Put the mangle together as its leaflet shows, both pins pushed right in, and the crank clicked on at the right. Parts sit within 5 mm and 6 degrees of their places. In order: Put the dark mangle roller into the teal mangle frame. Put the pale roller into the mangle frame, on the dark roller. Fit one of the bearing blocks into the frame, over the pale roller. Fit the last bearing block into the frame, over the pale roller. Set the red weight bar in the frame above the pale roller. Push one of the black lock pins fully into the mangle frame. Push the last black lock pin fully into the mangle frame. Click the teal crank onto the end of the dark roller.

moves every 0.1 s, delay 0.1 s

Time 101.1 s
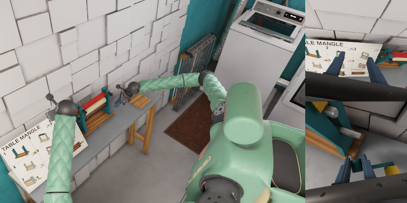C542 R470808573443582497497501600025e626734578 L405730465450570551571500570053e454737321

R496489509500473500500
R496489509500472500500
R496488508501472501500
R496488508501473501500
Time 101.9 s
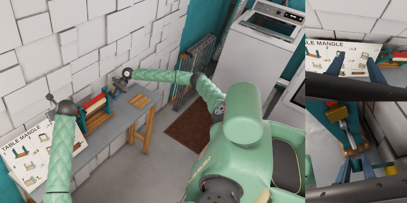C542 R466801582459581458429501570025e613738576 L405730465450570551572500570053e454737321

R495494497501488500500
R494495494501493500500
R495497492
R497498494
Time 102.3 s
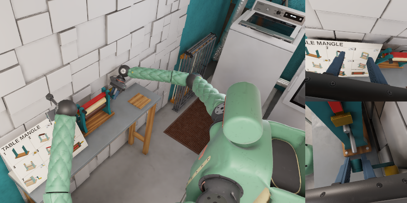C542 R464800581467582453419500559025e606740575 L405730465450570551572500570053e454737321

hold
R500497498500500501500
R501497499
hold
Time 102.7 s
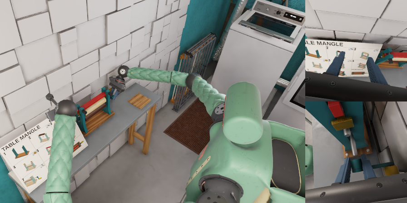C542 R463800580466581453419500558025e605740575 L405730465450570551572500570053e454737321

R499498497501500500500
R497498493501499500500
R495498491
R495497492
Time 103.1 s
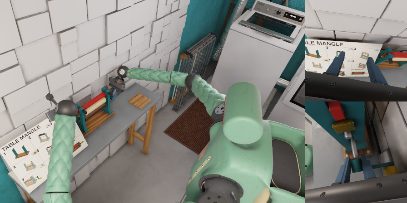C542 R462800578467582453418500558025e604741575 L405730465450570551572500570053e454737321

R495497492
R496497491
R495498491
R495498491
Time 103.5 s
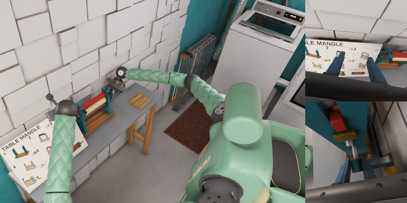C542 R460800575467582453418500558025e603741574 L405730465450570551572500570053e454737321

R497497493
hold
hold
hold
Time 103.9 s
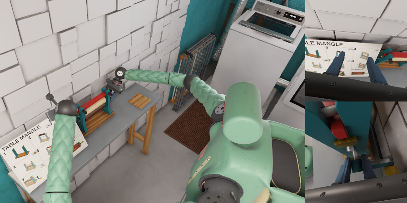C542 R459800574467582453418500558025e602742574 L405730465450570551572500570053e454737321

hold
R502498497500499500509
R503498495
R503500495
R502503496500500500500
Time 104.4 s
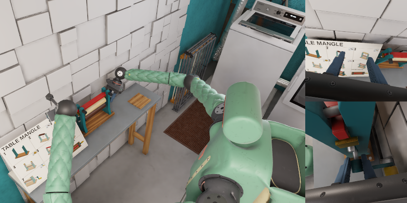C542 R459800573467582453418500558026e602742574 L405730465450570551572500570053e454737321

R502505496
R502507495
R502507496
R502507496
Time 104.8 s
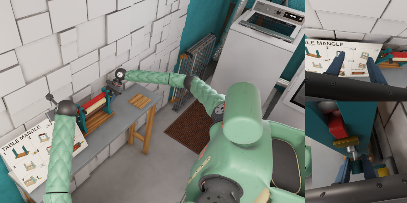C542 R459802573466582454419499558026e602742574 L405730465450570551571500570053e454737321

R502507496
R502506496
R503505496
R503503497
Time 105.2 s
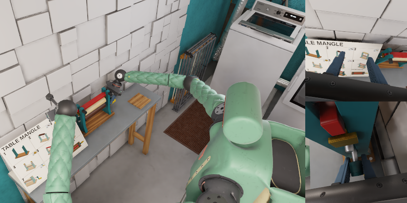C542 R459805573466582453418499558026e602743573 L405730465450570551572500570053e454737321

hold
hold
R503502497
R504503497
hold
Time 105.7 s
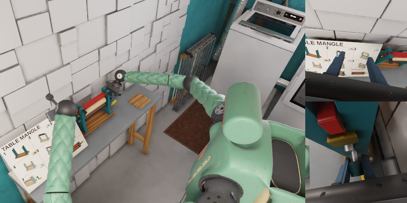C542 R458805573466582453418499558026e601744573 L405730465450570551572500570053e454737321

hold
hold
R501497498500500500500
hold
hold
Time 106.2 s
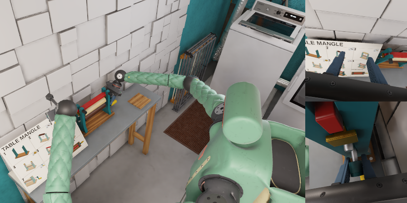C542 R458805573466582453418499558026e601744573 L405730465450570551572500570053e454737321

hold
hold
R501497498
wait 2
R501498498500500500517
hold
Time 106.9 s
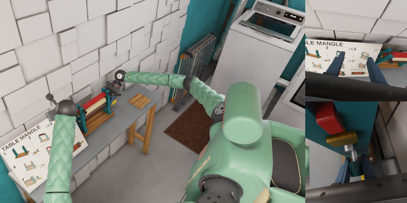C542 R458805573466582453419500558026e601744573 L405730465450570551572500570053e454737321

hold
R501498499
hold
R505497505498499501500
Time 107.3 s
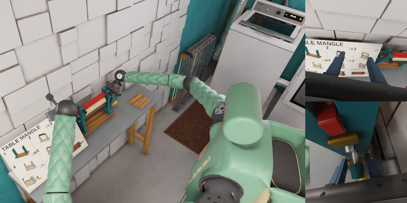C542 R458805572466582453419500558043e601744573 L405730465450570551572500570053e454737321

R512495512496499503500
R516492519494500504500
R516490521494500505500
R513489518494500504500
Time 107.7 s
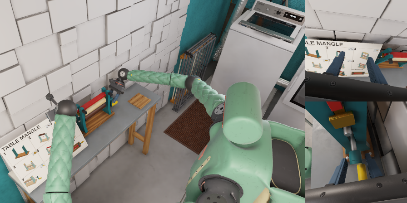C542 R463803578463577448418500558043e605744574 L405730465450570551572500570053e454737321

R509492511496500503500
R504494505
hold
R501498500
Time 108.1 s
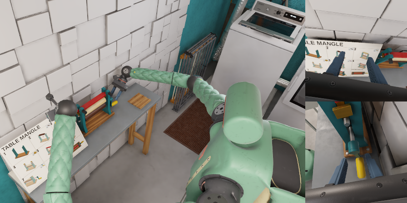C542 R466801583461573444418500557043e608743574 L405730465450570551571500570053e454737321

hold
R501498499
hold
R501498498500500500460
R499498496500500500460
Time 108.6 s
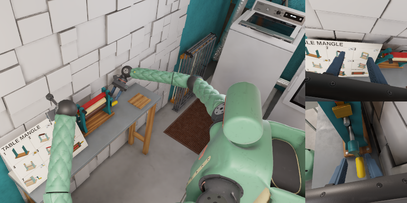C542 R466801583461573444418500557043e608743574 L405730465450570551572500570053e454737321

R498498494500500500460
R497498494500500500470
R497498494
R496498493
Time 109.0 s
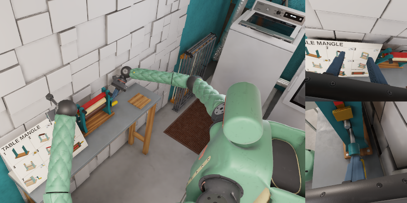C542 R465801581461573444418500557000e607743574 L405730465450570551572500570053e454737321

R495497491
R494497489
R492498486
R491498485
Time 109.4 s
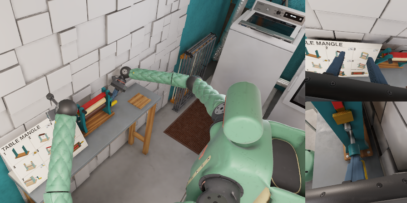C542 R464801580461574445418500558000e607744574 L405730466450570551572500570053e454737321

R490498483
hold
hold
hold
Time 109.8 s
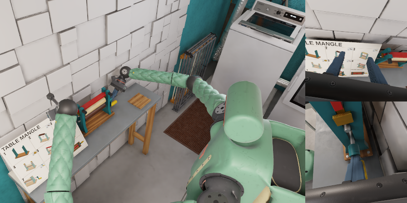C542 R464801580461575446419500558000e606743574 L405730466450570551572500570053e454738321

hold
R503496498498500501540
R513492511498500501540
R520489516498502502540
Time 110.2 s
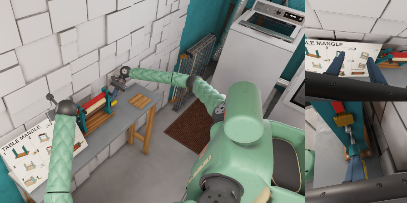C542 R464800580462574445419501558000e606743574 L405730465450570551571500570053e455738321

R525486514498504502540
R532481508498508501525
R540474505499511501500
R545469502500514501500
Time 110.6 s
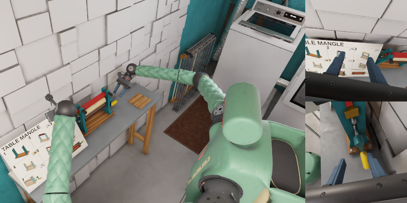C542 R475794586456573447424501565051e617738577 L405730465450570551571500570053e454737321

R548467500499515501500
R549465499499515501500
R547467500499515501500
R545469501499514500500
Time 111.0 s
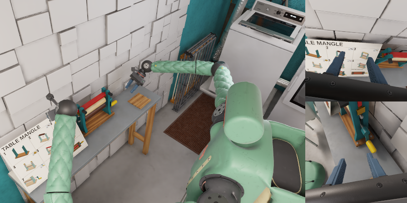C542 R495781586444572458439500580051e644716580 L405730465450570551572500570053e454737321

R542472502499513500500
R534477501500510501500
R528480501500508501500
R519487499499505500500
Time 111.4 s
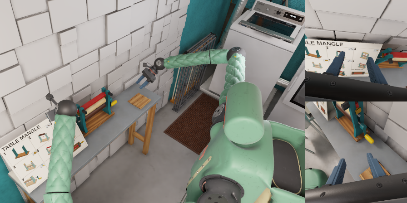C542 R511770587437571468455500589051e660686577 L405730465450570551572500570053e454738321

R512490500499504500500
R506496499e500507501
R503497499
hold
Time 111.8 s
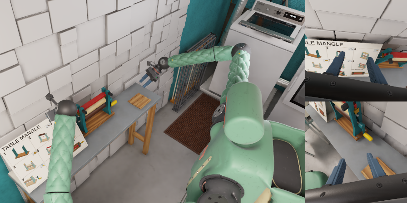C542 R515767588436571471459501591051e664677575 L405730465450570551572500570053e454737321

hold
hold
hold
hold
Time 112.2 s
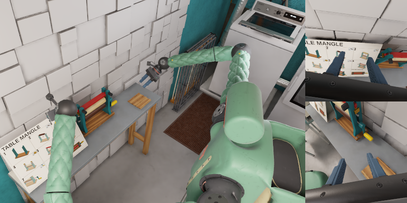C542 R515767588436571470459501591051e664678575 L405730465450570551572500570053e454737321

R501498498
hold
hold
hold
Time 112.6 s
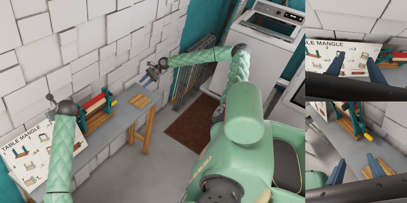C542 R515767588436571470459501591051e664677575 L405730465450570551572500570053e454737321

done
